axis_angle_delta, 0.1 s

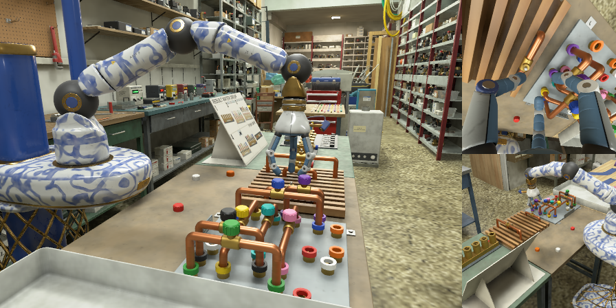R 636 83 95, 0 -14 -99, 3 -99 13, 49, tips 0 -33 147, 28 16 147, -28 16 147. Base. Camera 738 -719 338, -30 92 -24, 95 31 -1

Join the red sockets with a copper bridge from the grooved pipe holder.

position: 0.1 1.0 -2.0; rotation: -0.07 -0.31 -0.95 1.4; gripper: 4.9; thumb: 0.0 0.0 0.0; index: 0.0 0.0 0.0; middle: 0.0 0.0 0.0
base: 0.0 0.0 0.0
